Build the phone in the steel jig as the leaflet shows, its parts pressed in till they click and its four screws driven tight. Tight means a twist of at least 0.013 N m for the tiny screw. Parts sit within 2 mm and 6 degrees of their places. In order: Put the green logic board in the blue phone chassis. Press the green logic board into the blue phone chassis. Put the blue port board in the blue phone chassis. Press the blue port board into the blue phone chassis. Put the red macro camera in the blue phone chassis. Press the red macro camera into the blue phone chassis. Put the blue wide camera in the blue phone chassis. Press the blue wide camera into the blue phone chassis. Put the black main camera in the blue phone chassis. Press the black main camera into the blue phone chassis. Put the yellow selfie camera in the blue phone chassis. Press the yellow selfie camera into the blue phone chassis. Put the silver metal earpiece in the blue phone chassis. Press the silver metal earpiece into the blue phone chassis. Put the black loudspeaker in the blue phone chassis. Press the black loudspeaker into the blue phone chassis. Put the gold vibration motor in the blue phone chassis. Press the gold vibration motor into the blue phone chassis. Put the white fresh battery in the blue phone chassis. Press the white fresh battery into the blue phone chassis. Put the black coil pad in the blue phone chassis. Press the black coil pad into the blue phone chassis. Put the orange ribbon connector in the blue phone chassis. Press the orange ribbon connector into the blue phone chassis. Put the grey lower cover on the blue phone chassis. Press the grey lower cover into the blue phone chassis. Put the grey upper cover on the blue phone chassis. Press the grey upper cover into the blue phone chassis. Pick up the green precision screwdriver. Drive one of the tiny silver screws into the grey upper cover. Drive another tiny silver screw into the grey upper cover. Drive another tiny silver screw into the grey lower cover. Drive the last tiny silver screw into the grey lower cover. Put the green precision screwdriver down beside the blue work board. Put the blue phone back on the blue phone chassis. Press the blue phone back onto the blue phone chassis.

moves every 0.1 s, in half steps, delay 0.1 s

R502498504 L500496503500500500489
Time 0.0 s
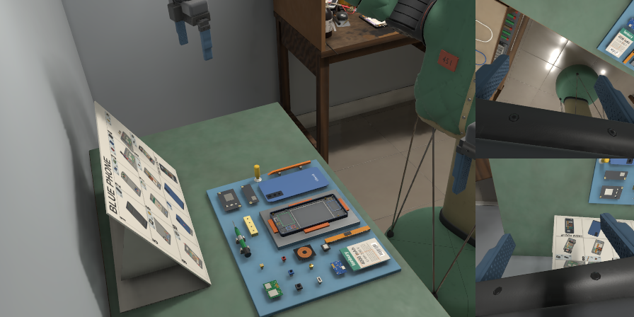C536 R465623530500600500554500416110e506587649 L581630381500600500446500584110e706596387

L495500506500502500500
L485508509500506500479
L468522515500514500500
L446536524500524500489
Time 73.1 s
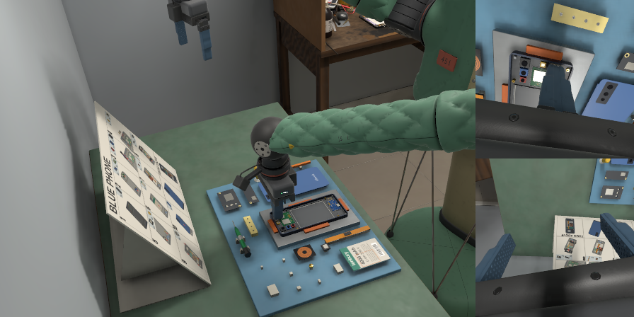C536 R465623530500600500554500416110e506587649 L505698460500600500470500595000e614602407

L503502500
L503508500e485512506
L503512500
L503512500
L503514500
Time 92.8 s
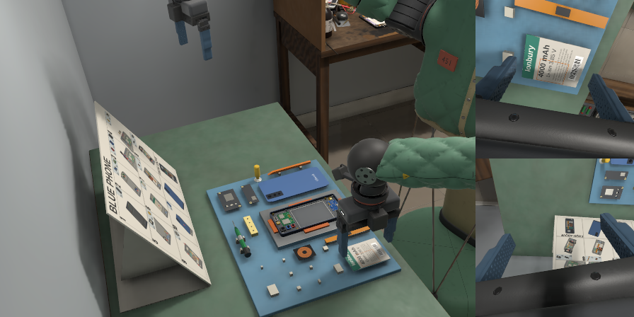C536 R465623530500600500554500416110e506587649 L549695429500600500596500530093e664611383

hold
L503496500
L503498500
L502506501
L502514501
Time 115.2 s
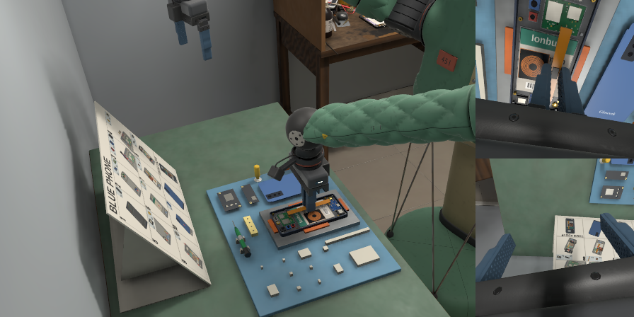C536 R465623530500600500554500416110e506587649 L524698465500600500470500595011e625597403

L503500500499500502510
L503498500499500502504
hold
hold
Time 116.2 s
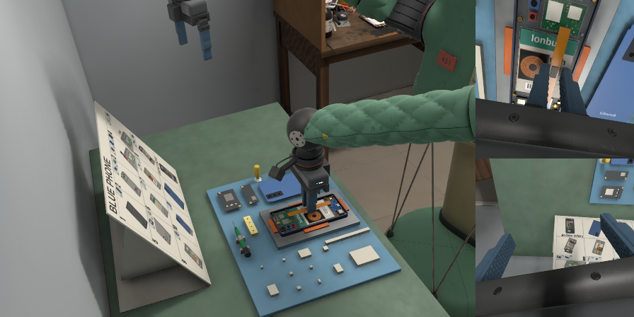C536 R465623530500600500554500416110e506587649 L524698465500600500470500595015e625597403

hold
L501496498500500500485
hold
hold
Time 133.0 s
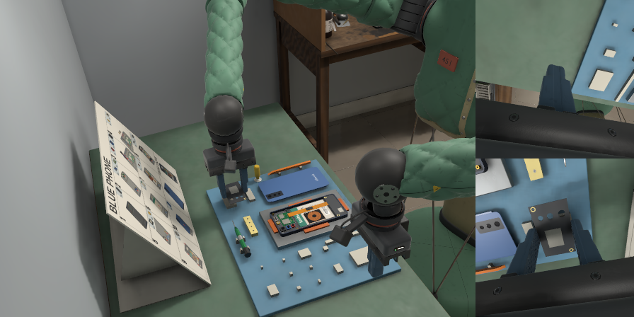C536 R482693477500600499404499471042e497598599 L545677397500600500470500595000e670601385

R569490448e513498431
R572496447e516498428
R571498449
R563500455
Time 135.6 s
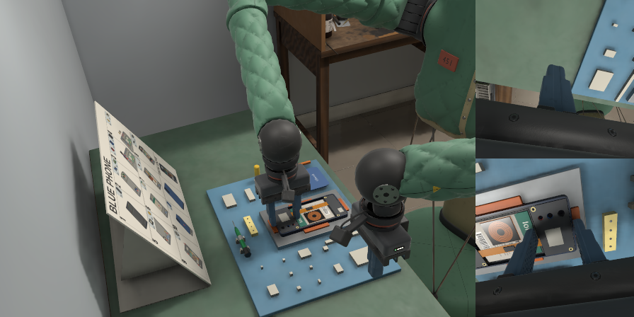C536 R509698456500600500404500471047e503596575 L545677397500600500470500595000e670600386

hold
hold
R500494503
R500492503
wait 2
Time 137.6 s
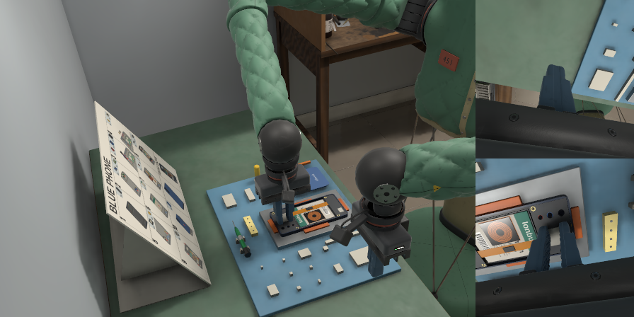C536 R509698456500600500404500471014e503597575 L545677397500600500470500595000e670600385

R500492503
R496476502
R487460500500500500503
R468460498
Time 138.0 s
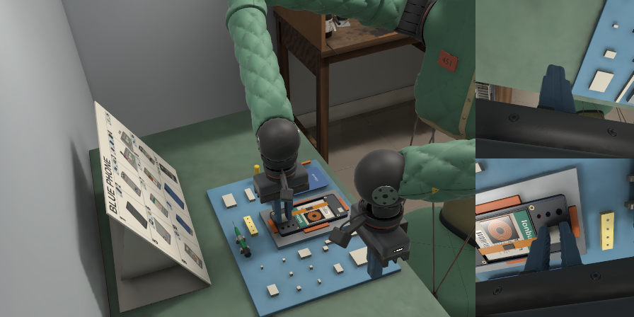C536 R508696456500600500404500470014e503596575 L545677397500600500470500595000e670601386

R448472495500500500505e497518488
R431486491e496526482
R423494488500498500503e494534478
R427500489e493538477
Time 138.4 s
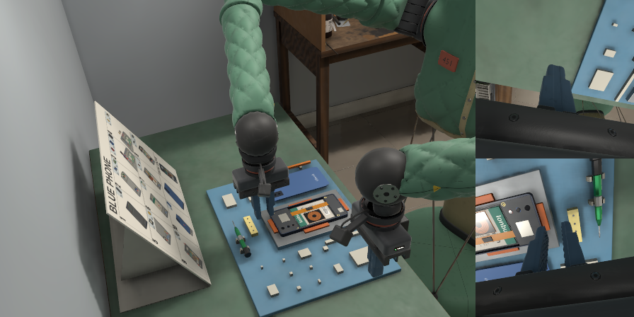C536 R495691454500600500405500470022e502596576 L545677397500600500470500595000e670601386

R439506493e494538475
R454510497499500502500
R468514498
R483514499
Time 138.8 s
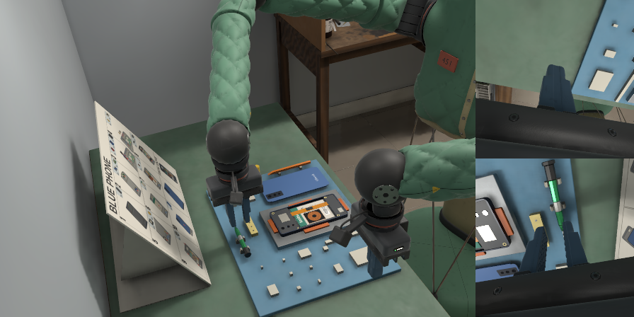C536 R483693452500600500405500470022e501601574 L545677397500600500470500595000e670601386

R494512501
R502504501
hold
hold
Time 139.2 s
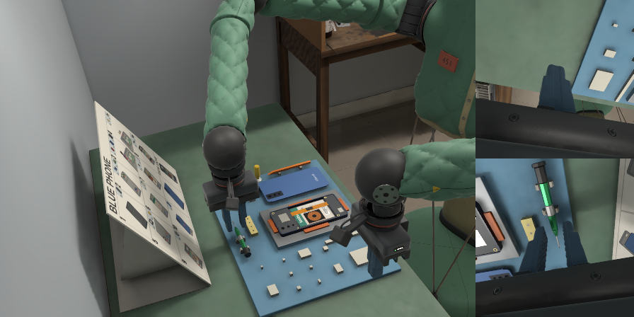C536 R481696452500600500405500470022e501604573 L545677397500600500470500595000e670601386

hold
R502506504
R502514504
R502520504
R500520503
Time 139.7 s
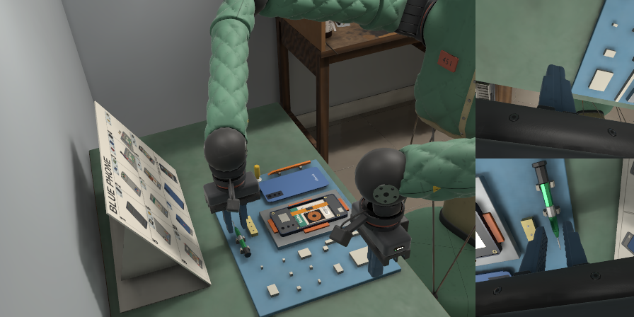C536 R482697452500600500405500470022e500604573 L545677397500600500470500595000e670601386

R500516503
R500508503
hold
R503498502
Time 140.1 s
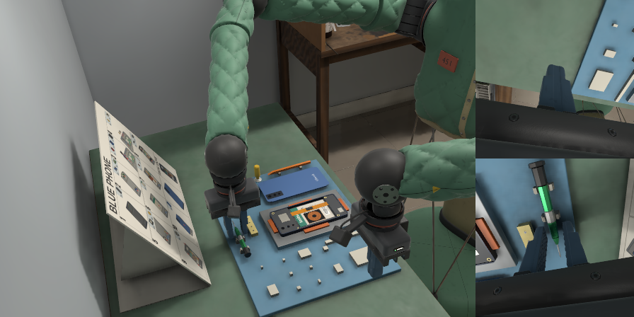C536 R482701452500600500405500470022e500606572 L545677397500600500470500595000e670601386

R503498502500502500478
R500498503
hold
hold
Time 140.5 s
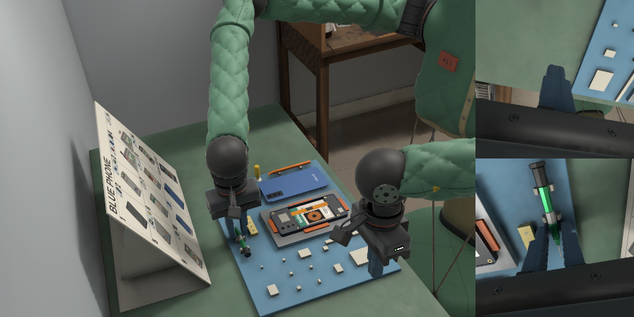C536 R482702452500600500404500470009e500606572 L545677397500600500470500595000e670601386

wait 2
R500494503
R500490503 L499496504500500500510
R500484503 L493492509504500501506
R503476502 L480488515506500502508
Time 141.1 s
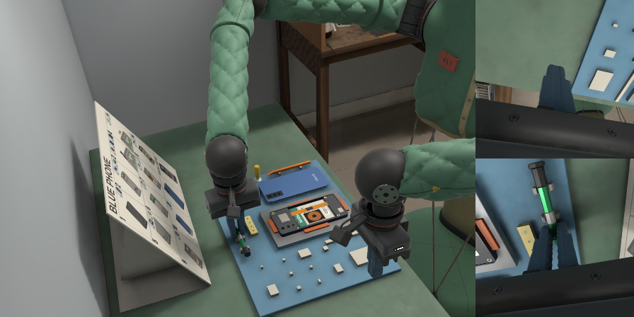C536 R482701452500600500404500470008e500606572 L545677397500600500470500595000e670601386

R503470502496500499500 L461480528510502503500
R503464502491498498500 L442470541518502506507e437506509
R505462504484500495500 L428464550524500509500e430508511
R511460506476500491500e485508539 L420460557527498508504e425516512
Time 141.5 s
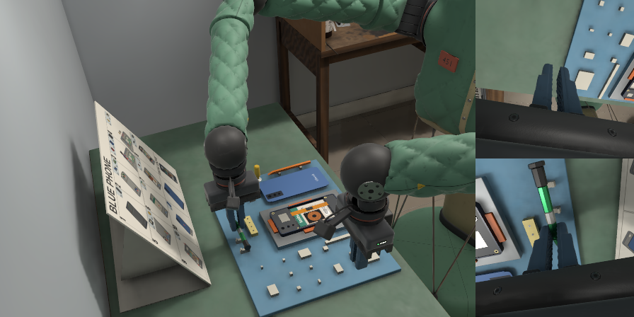C536 R482695452501600497405500470008e500604575 L537674402497600509471491595008e664601387

R513460505467500490500 L416460559528500509500e420524511
R515462504461500488500 L416458559530500511500e422528512
R516468505460500486500 L420460557530500511500e422530515
R515472504460500486500 L420462557528500509505e421534517
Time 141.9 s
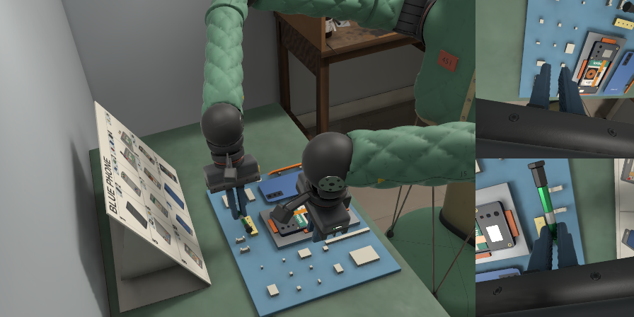C536 R485688452507597475405500470008e496604589 L518665414491595530472469591012e650603389

R513474503460500486500 L426468556528500509500e426536516
R513478503461500488500 L436478552530500511503e435542512
R513480500463500489500 L448488550530498511500
R512484501466500488500 L456498549528498509503
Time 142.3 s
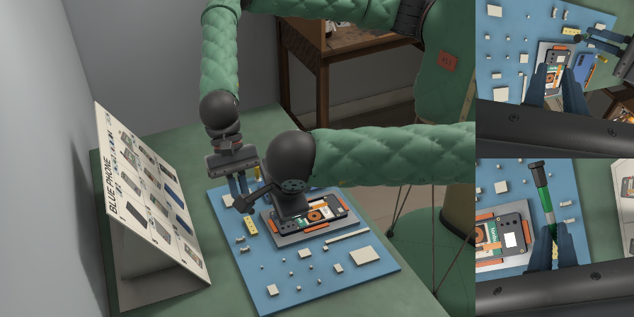C536 R487682452516584448405500470008e491613605 L502659426485586549475448582020e638608392

R507488501473500492500 L471506543524500509500
R504490501484500495500 L480512538522500507503
L490510525516500505500
R504494501497500500500 L497508513508500503500
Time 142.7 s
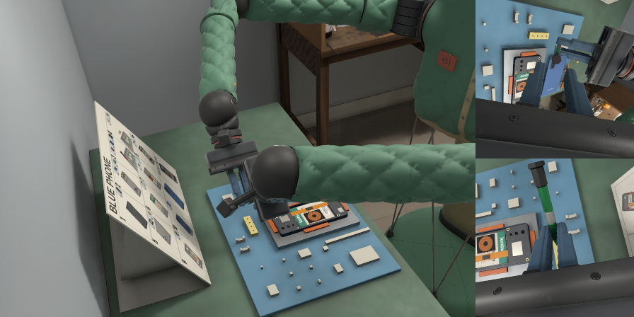C536 R489680452521571433405500470008e489622615 L494660435480574565478432570026e633618391

L501502508503500502500
R503498502500500500500
hold
hold
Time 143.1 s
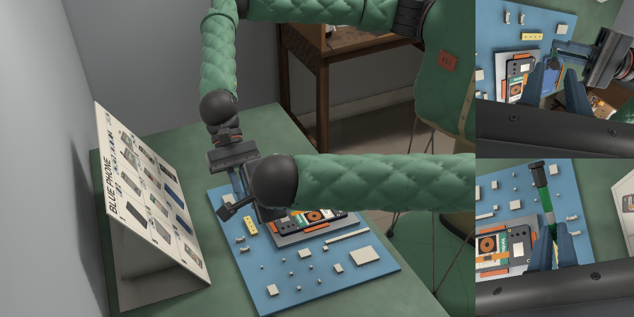C536 R489680452521571432405500470008e489623615 L493662437479571567479429568026e632621391

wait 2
R502496501
R503496500 L504496501
hold
L503496500
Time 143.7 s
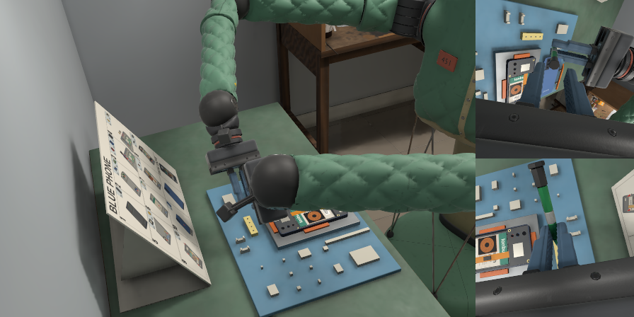C536 R489680452521571432405500470008e489623615 L494662437479571567479429568026e633621391

hold
hold
L501502508
L499510514
L496522525
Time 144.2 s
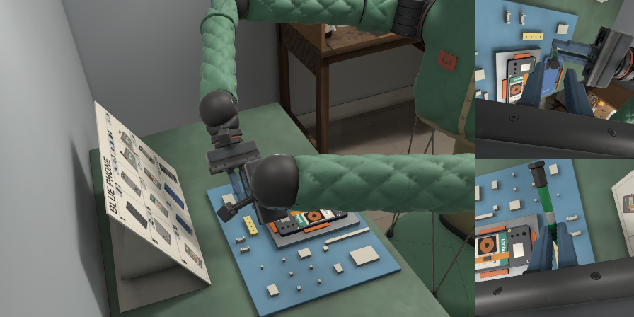C536 R489680452521571432405500470008e489623615 L494662437479571567479429568026e633621391

L492528532
L492528532
L492524527
L496520522
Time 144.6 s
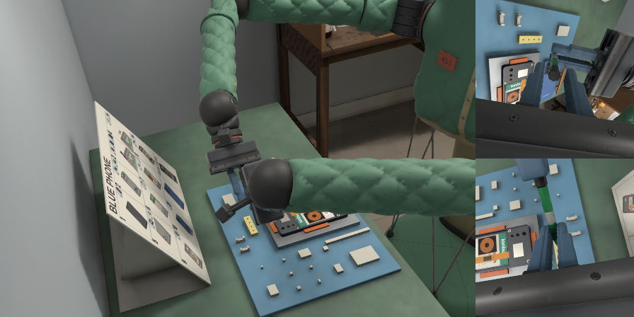C536 R489680452521571432405500470008e489623615 L492668443479571568479429568026e630624391

L499514517
L500508513
L498504509
hold
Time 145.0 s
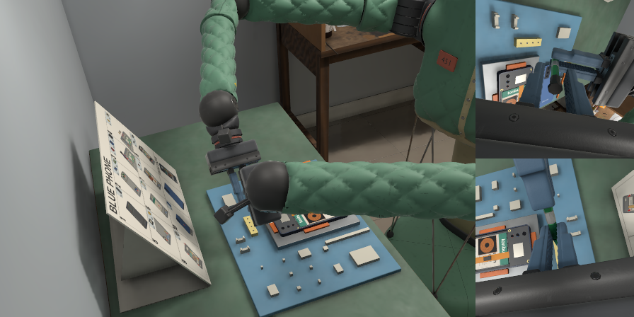C536 R489680452521571432405500470008e489623615 L491672447479571567479429568026e629626392

L502498504
L502496504500500500474
hold
L502498501
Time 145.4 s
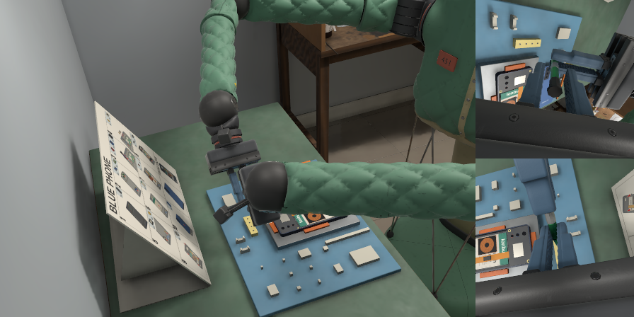C536 R489680452521571432405500470008e489623615 L491673447479571567479429568026e628626392

hold
hold
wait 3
R503496502500500500516
hold
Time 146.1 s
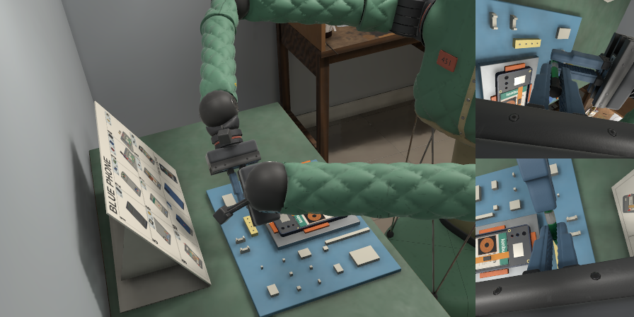C536 R489680452521571432405500470008e489623615 L491673447479571568479429567012e628626392

hold
hold
hold
hold
R501492506
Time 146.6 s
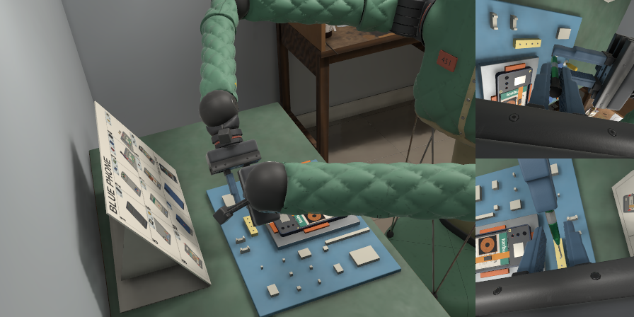C536 R489680452521571432405500470024e489622615 L490673447479571567479429568012e628626392

R499484512
R495472526
R489460543
R487458559
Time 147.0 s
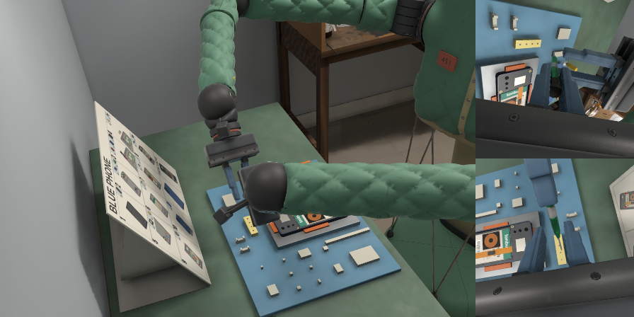C536 R488676456521571432404500470024e489622618 L490673447479571568479429568012e628626392

R492464572e504502554
R493474583e507504566 L502496501500498500500
R493482596e508516577 L502496501498496496500
R495488603e512520585 L502498504495490491500
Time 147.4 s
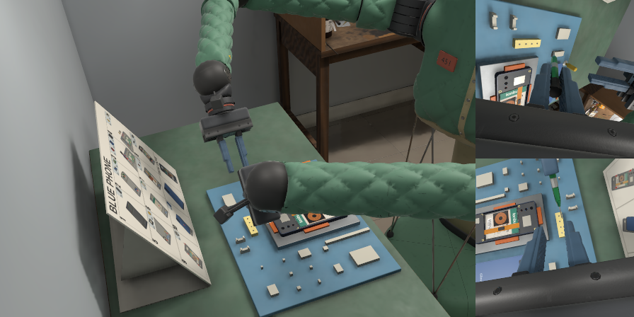C536 R486670472520571432404499471024e491620633 L491673447478571567478429567012e628626392

R496494606e515524585 L501498508491484483500
R497496597e516522576 L503496510489478476500
R498496587e517520566 L503496510485472470500
R500496568e515518550 L503498512482468471500e466442534
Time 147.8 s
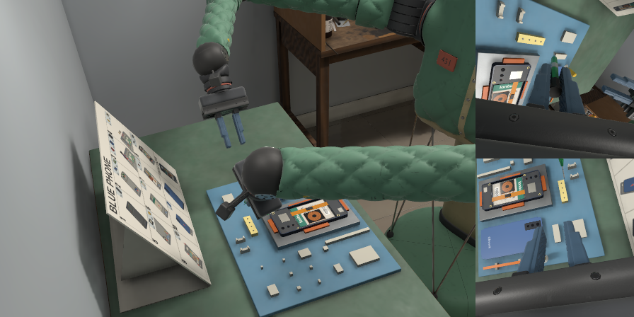C536 R484669495521571432404499471024e495622655 L490673449481579559458439568012e627619394

R502498552 L503500515481464470500e461438540
R500498538 L503500515481462470500e460440545
R501496524 L502502514479462471500e456442549
R503496512 L501504511479460476500e458446551
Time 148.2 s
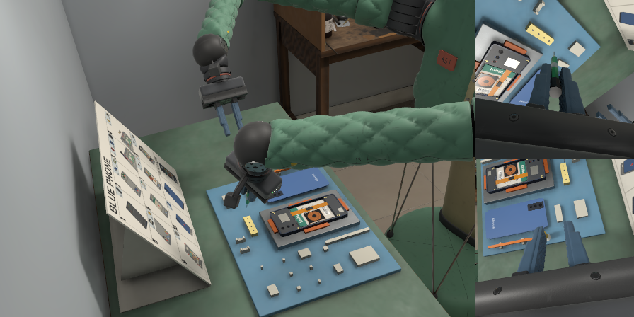C536 R484669506521571432404500470024e499625666 L490674453487590542429462559012e622604401

L504506508479458478500e459448552
L505510504478458480500e457464548
R503496500 L505512504476458479500e456486539
L506512499476458481500e456490539
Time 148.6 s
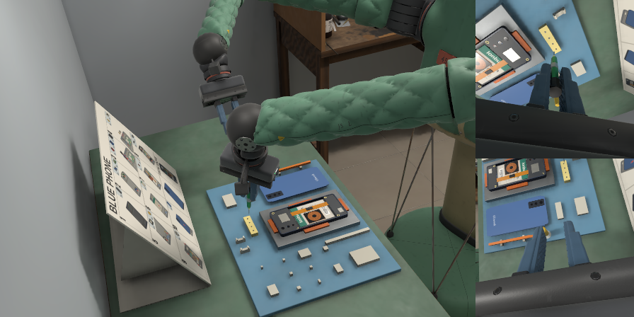C536 R484669507521571432405500470024e500625668 L490676455492597523409484537012e616590411

L504512495477460487500e460496535
L505510497477464490500e462504529
L507510495482468491500
L504506495487478495500
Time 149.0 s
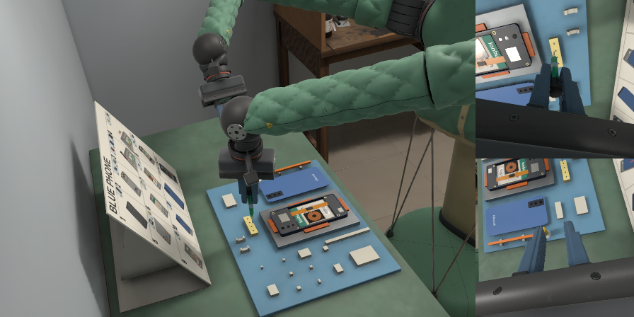C536 R484669507521571432405500470024e500625668 L491679454498600505401498511012e611587418

L502502497491488498500
L503500500496494499500
L504500498
hold
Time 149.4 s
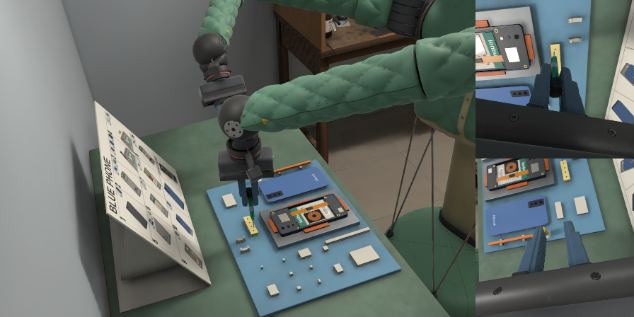C536 R484669507521571432405500470024e500625668 L491681454500600500400500502012e608584422

L503498500
hold
hold
hold
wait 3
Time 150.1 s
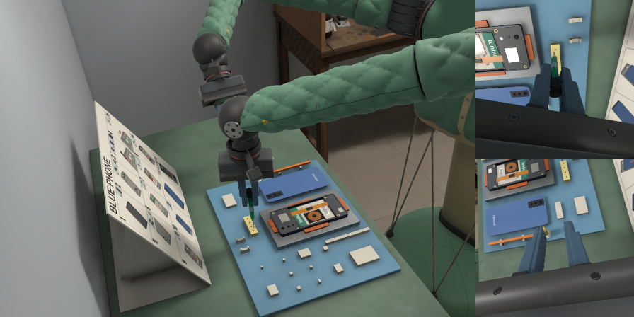C536 R484669507521571432405500470024e500625668 L491681454500600500400500502012e608584422

R504496498 L504498498
hold
L504496498
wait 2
L501500498
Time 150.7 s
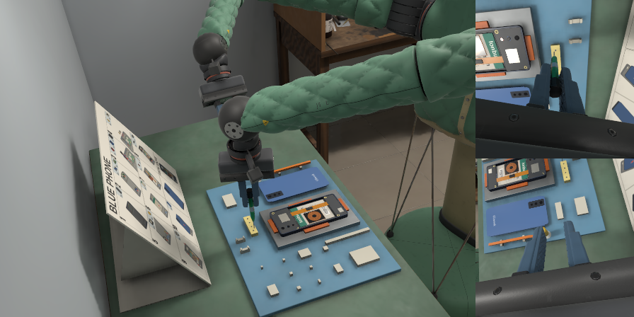C536 R484669507521571432405500470024e500625668 L491681453500600500400500502012e608584421

L500502497
L500502497
L501502498e485530493
Le486540486
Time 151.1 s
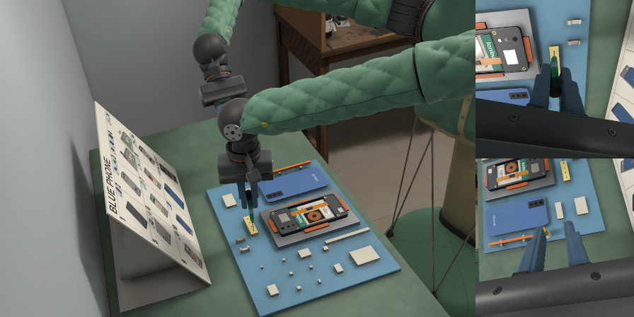C536 R484669507521571432405500470024e500625668 L490682453500600500400500502012e608585421

hold
hold
R503496500
hold
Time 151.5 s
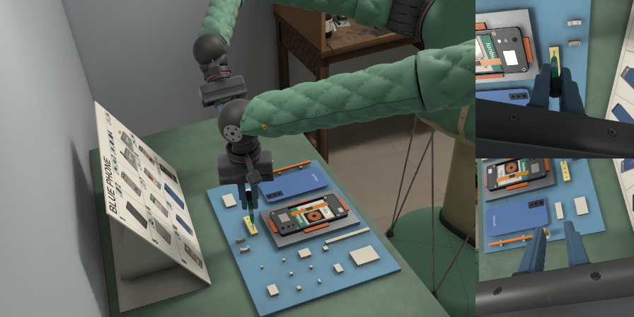C536 R484669507521571432405500470024e500625668 L491682453500600500400500502012e608588419

hold
hold
hold
L503490500
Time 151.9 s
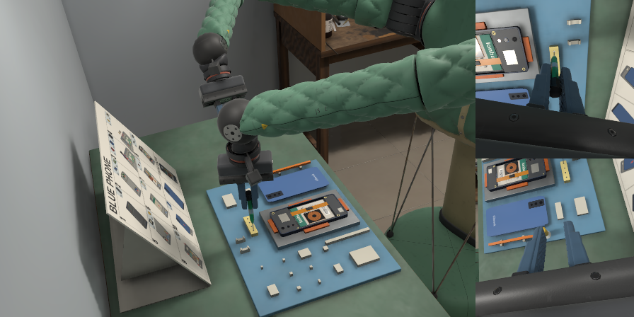C536 R484669507521571432405500470024e500625668 L491682453500600500400500502012e608588419

L506482499500498500500
L514472498500492500500
L525466497500482500500
L543468493502466501500
